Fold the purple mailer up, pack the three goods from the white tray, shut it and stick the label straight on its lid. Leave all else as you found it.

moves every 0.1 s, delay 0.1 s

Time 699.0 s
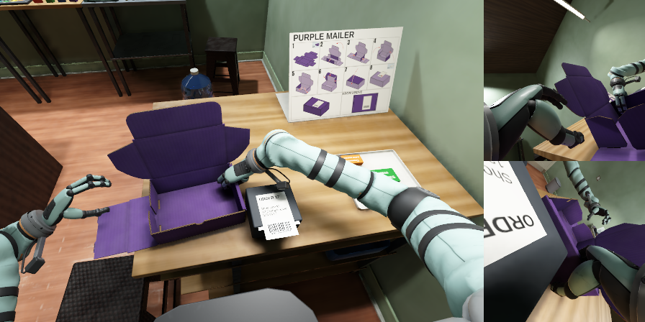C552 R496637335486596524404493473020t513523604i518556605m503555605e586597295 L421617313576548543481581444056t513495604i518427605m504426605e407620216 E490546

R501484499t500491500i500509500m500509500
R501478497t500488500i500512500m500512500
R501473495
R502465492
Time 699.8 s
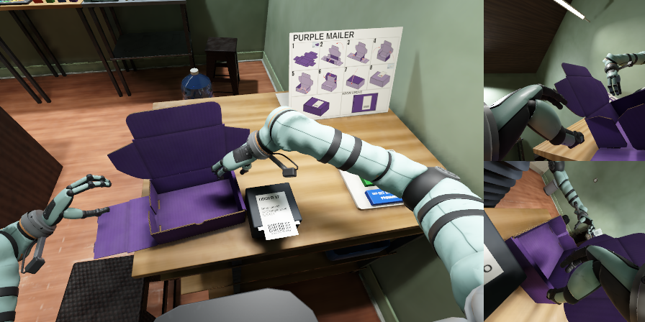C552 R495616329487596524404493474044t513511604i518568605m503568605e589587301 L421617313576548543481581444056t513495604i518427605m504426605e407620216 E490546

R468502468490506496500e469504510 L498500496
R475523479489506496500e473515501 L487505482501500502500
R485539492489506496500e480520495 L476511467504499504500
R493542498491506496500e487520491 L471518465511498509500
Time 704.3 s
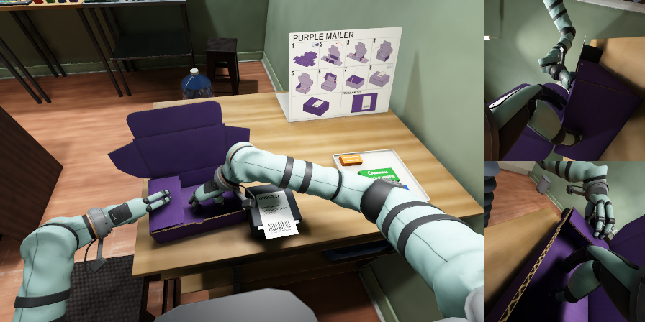C552 R480639317500600500400500490041t512513605i518567605m503567605e573597301 L450626313528574561417551477052t512493604i517428605m503429605e420625214 E490546

L504506502488503515500t500496500e483494520
Rm499502501 L503506502489503515500t501491500i500504500m500502500e483493522
Rt500498500i501500499 L502506502491502514500
Rt501498500 L502508501494500513500i500505500
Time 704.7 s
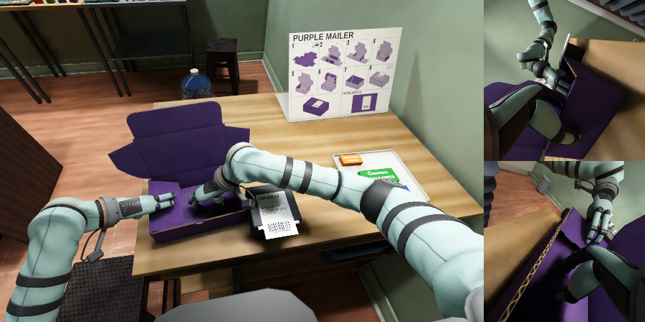C552 R480639317500600500400500490042t512513604i518567605m503567605e572597301 L450629314512587547407526474048t512491604i518431605m503430605e412622222 E490546

Rm500503501 L501509501496500511500t502493500i500504500m500503500
Rt501498501i500501501 L501508501497501510500t502493500i500504500
Rt501497501 L501507500497500509500t502492500i500504500m500503500
Ri499500501 L500507500497500508500t501491499i500505500m500503500
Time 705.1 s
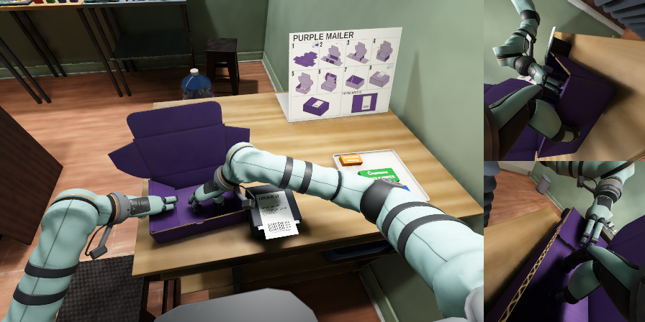C552 R480639317500600500400500490042t512513604i518568605m503567605e572597301 L450633314497591542404509473041t512487604i517434605m503432605e410621227 E490546

L500506500498501507500t501490499i500506500m500504500
Rt501496500 L499504499499500505500t501489498i500507499m500504499
Rt501495500 L499503499499500504500t501488498i500507499m500505499
Rm500504501 L499503500499500503500t502488498i500508499m500505500
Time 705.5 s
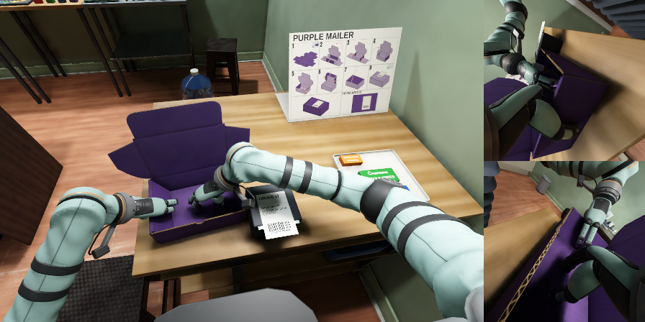C552 R480639317500600500401500490042t512513604i518568605m503567605e572597301 L449635313487591539404498473031t512481604i517439605m503437604e409620229 E490546

Ri499500500 L499503500499500502500t502488498i500507499m500504500
Rt501495501 L499501499499501503500t502487498i500508499m500504500
Rt501494501 L499501499499501501500t502486497i500509498m500504499e502501499
L498501499501500495500t503486496i500511497m500504499
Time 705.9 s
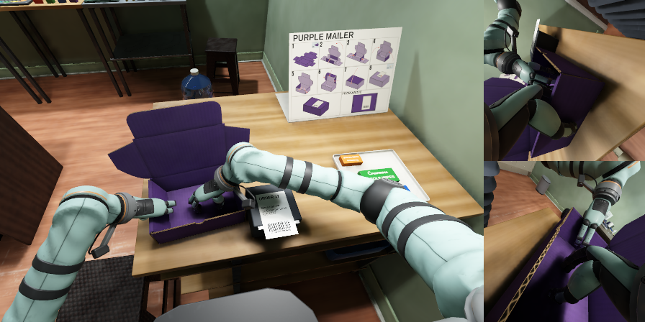C552 R480639317499600500400499490042t512513604i518568605m503567605e572597301 L448636313483591538404494473024t512477604i517441605m503441604e408619230 E490546

L497500499502500492500t503484496i500514497m501505499
Rt501493501 L497500499502500491500t503484495i500514496
Rt501492500 L497500499502500491500t503484495i500515496m500506499
Rm499505501 L497500499503500491500t503484495i500516495m500507498
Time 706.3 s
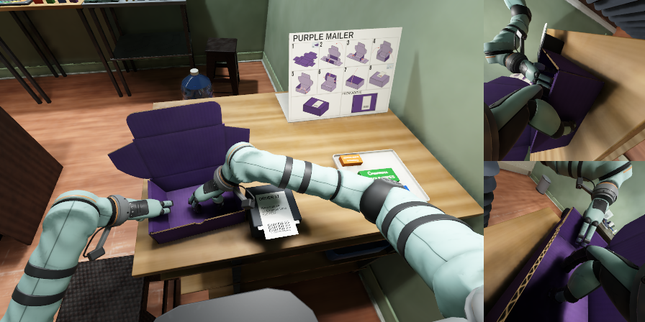C552 R480639317500600500400500490042t513513605i517567605m504567605e572597301 L447636313494591540404505473020t512474603i517441605m504442605e408620227 E490546

Rt501491500 L497500499503500491500t504484495i500517495
L498499499503500491500t504484495i499518495m500509497
L499499499502500493500t504483494i499519494m500510497
Rt501491500 L500499499501500496500t505482494i499518494m500509497
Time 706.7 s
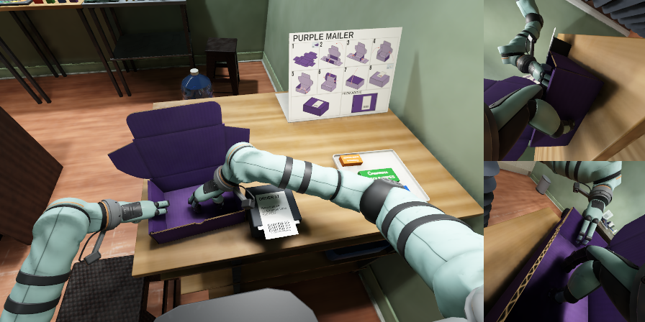C552 R480639317500600500400500490042t513512604i517567605m503568605e572597301 L446636313505590544405518474014t511471603i517445605m503444604e409621222 E490546

Rt501491500 Lt505484495i500514495
Rt501491500i500501500 Lt505483494i500513495m500506498
Ri500502500m500505501 Lt505481492i500512495m500505498
Lt505480491m500505498
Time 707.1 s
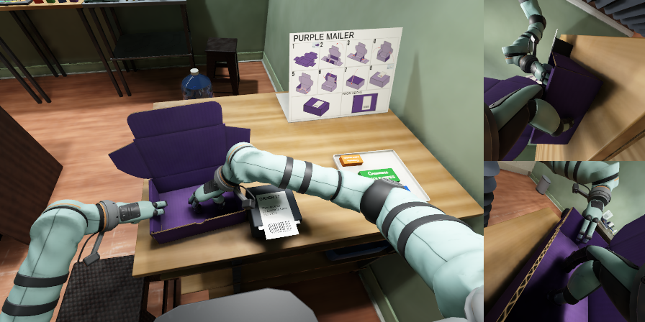C552 R480639317500600500400500490046t513508604i517567605m503568605e573597301 L446636312507589544406520473005t512468602i518452603m503450603e409621221 E490546

Rt500497500i500501500m500502501 Lt505477489i499514494m501507497
Rt500506500i500497500m500499500 L503499500503500502500t505479491i499512495m501506498
Rt500514499i500493499m500496499 L503500499507499506500t505483493i498510496m500505498
Rt500520498i500489499m500494499 L503501499510499508500t504486495i498508497m500504499e517507487
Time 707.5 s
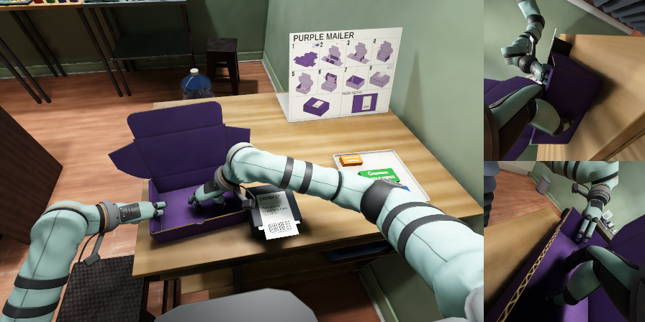C552 R480639317500600500400500490049t513506604i518567605m503568605e573597301 L446636312504588547405518474004t512468602i519452604m504450603e410621221 E490546

Rt500521498 L503502499511499509500t504488496i498507497m500503499
Rt501517498i500493499 L503503500512498510500t504489496i500506498
Rt500510499i500499500m500501500 L502504500513498510500t503489496m500502499
Rt500503500i500503501m500503501 L501505500510499508500t503489496i500504498
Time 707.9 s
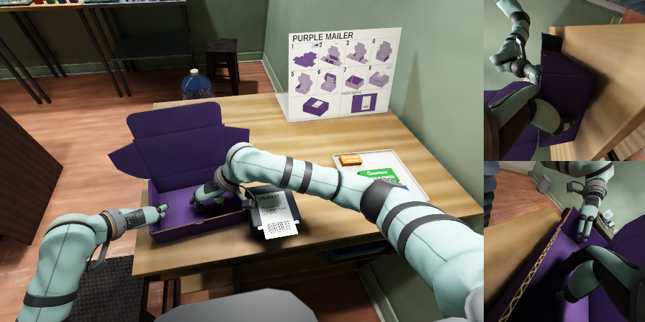C552 R480639318500600500400500490030t513518603i518559604m503562604e572597301 L445636313491579561404510473005t513470603i517453604m504451604e416624215 E490546

Rt500498501i500505501 L501508500506500504500t500489497i499504499m500501500
Rt500496501i500506501m500503501 L501509500t500494498i500502499m500501500
Rt500495501 Lt500499500i501500500m501500500
Rt500494501i500507501m500503501 L500510501t501500500i501499500m500499500
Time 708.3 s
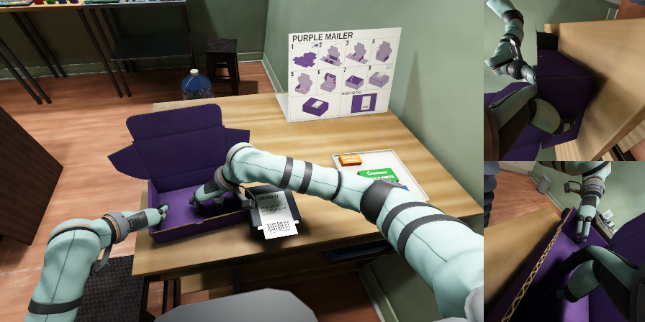C551 R480639318500600500400500490029t513520603i517559604m503564604e572597301 L446636313487576563404507472006t513471604i518453604m504451604e418624213 E490546

Lt501501500i500498500m500498500
Rt500493501m500503501 L499510501
hold
Ri500506501
Lt502498499
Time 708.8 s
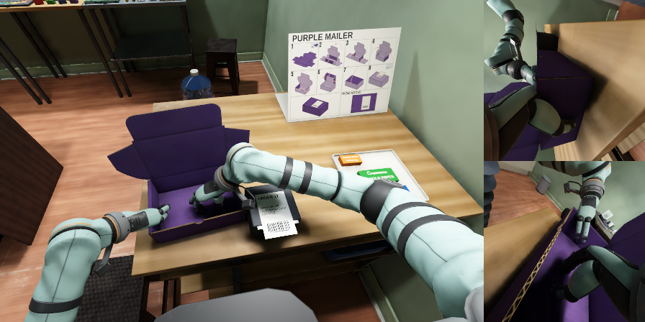C551 R480639318500600500400500490030t513520603i517561604m503564605e572597301 L446636313488577562404507472011t513473604i518451604m504449604e418624214 E490546

Rt500492501
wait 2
Rm500503501 Lt501505500i500494501m500494501
Lt501513500i500486501m500487501
Lt500521500i500481501m500482501
Lt499516501i500485501
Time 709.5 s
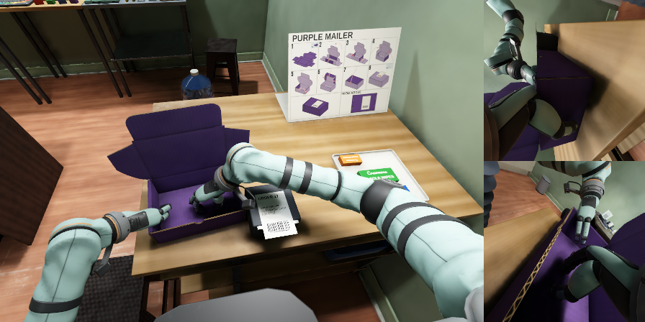C552 R480639318499600500400499490030t513519603i517561605m503564605e572598301 L446636313487577562404507472026t514480604i518442605m504441605e418624214 E490546

Lt499509500i500491500m500491500
Lt499502500i500496500
Lt499500500
hold
L498499500504501500500
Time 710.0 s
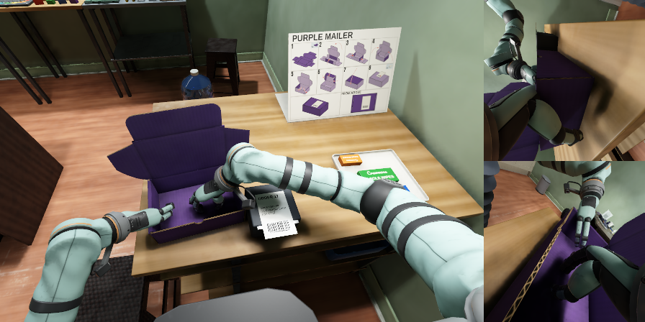C552 R480639318499600500400499490030t513520603i517561605m503564605e572598301 L446636313487577562404507472050t513492604i518430605m504429605e418624214 E490546

L498479497502501496500e494499500
L495460497499502489500e481494510
L491452497493502483500e465486520
L488460498489499479500e467485518
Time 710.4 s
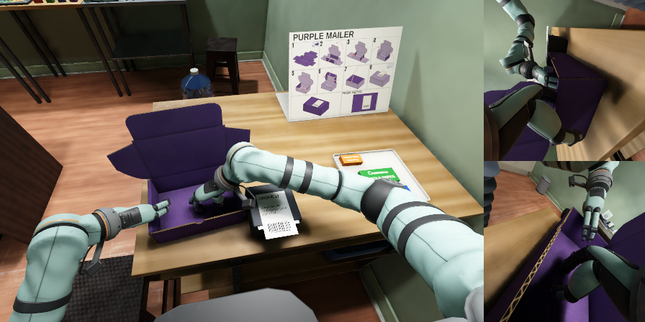C552 R480639317499600500400499490032t513518603i518561605m503564605e572597301 L445627311495579561405514473050t513492604i518430605m504429605e414623216 E490546

L488476501487493478500e482490509
L488487502486488478500e493495502
L488491502486487479500e496498498
L488493502486486479500
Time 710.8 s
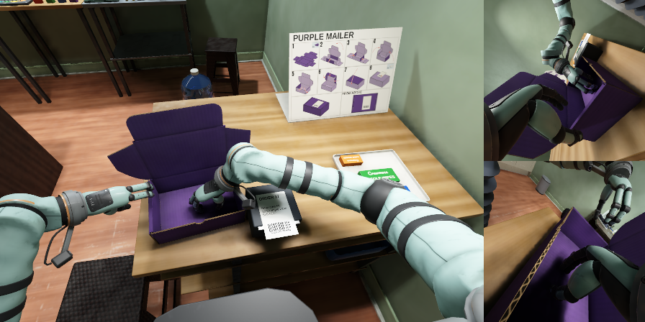C552 R480639317499600500400499490032t513518603i518561605m503564605e573597300 L441616311517588545417537460050t513492604i518430605m504429605e404618221 E490546

L486494502485486479500
L484494502485486479500
L485495502486486479500
L487496503486487479500
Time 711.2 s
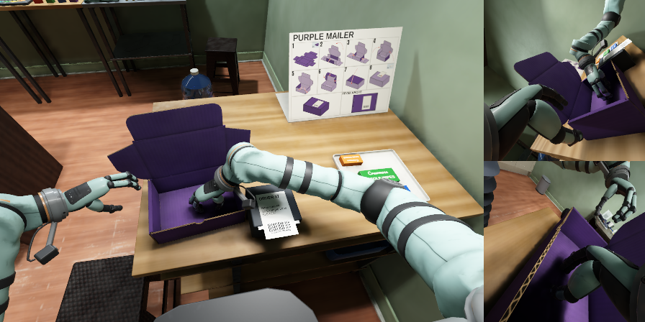C552 R480639317499600500400499490032t513518603i517562605m503564605e573597300 L435613311538587530442548434050t513492604i518430605m504429605e401617219 E490546

L489496503486487479500e502501496
L490497502485486479500e504502495
L491497502485486479500
L490496504486486479500
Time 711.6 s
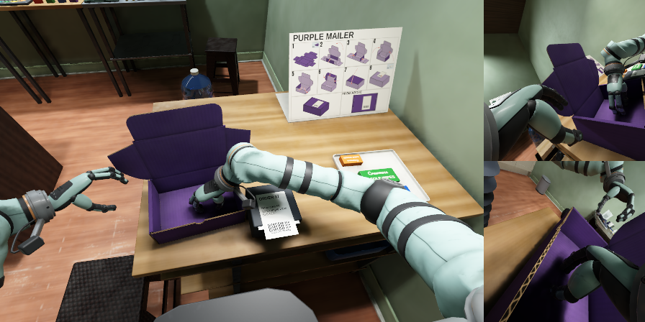C552 R480639317499600500400499490032t513518603i517562605m503564605e573597300 L430611312561577522474545414050t513492604i518430605m504429605e402617217 E490546

L488496506486486480500
L487495509485487480500
L487494512485487479500
L489494514486486479500e500500505
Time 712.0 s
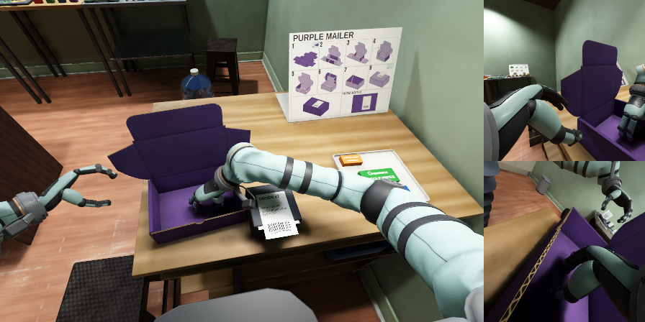C552 R480639317499600500400499490032t513518603i517562605m503564605e573597301 L425609315578559521506526404050t513492604i518430605m504429605e400616216 E490546

L492495515486486479500e502502507
L495496512489489484500
hold
L500498501499498499500
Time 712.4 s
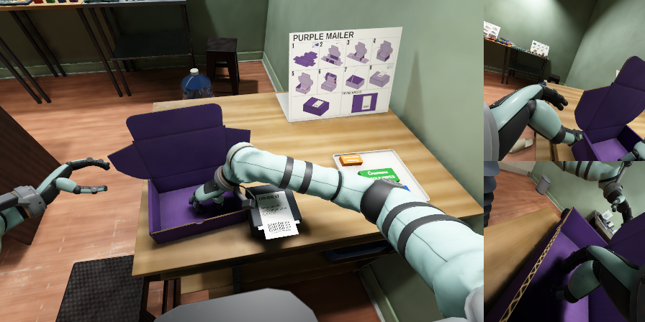C552 R480639317499600500400499490032t513518603i517562605m503564605e573597301 L422606321588538527529501404050t513492604i518430605m504429605e400615219 E490546

L501499500
hold
Le490493497
Le473480492
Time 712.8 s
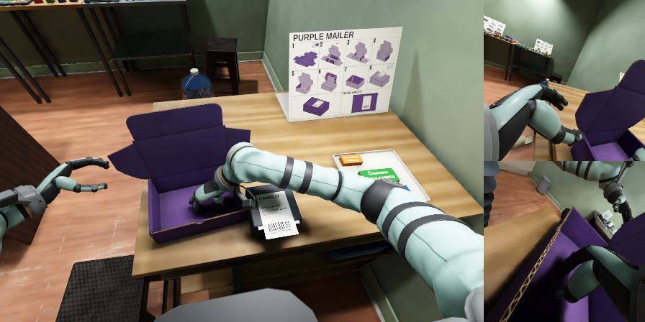C552 R480639317499600500400499490032t513518603i517562605m503564605e573597301 L422606321588537528530500405050t513492604i518430605m504429605e400616218 E490546

Le464470490
Le463465493
L500499500500501500500e466462497
L501499500e469461500
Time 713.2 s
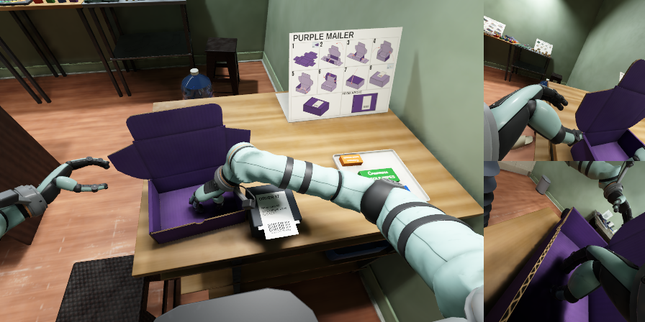C552 R480639317499600500400499490032t513518603i517561605m503564605e573597301 L422606321588538528530500405050t513492604i518430605m504429605e386604215 E490546

Le473461502
L503499500e480468505
L510499502e491484506
L518499503500499500500e497495509
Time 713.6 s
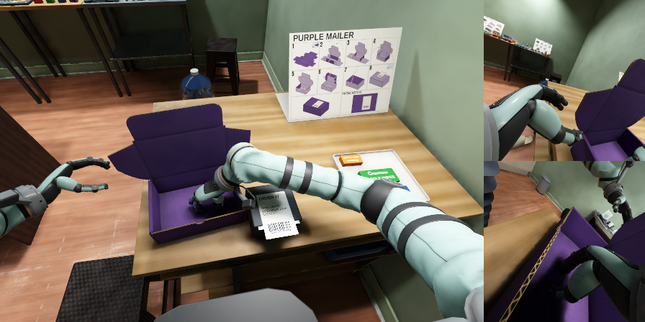C552 R480639317499600500400499490032t513518603i517561605m503564605e573597301 L422606321588538527530500404050t513492604i518430605m504429605e374587216 E490546

L520499504e497495510
L519499501
L514498493
L510498485
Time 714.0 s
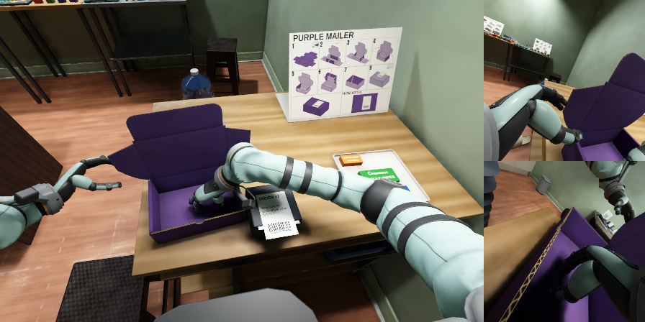C552 R480639317499600500400499490032t513518603i518561605m503564605e573597300 L430607323588538528530500405050t513492604i518430605m504429605e373585220 E490546

L507499482
L507501482
L509502483m499501500
L512502484
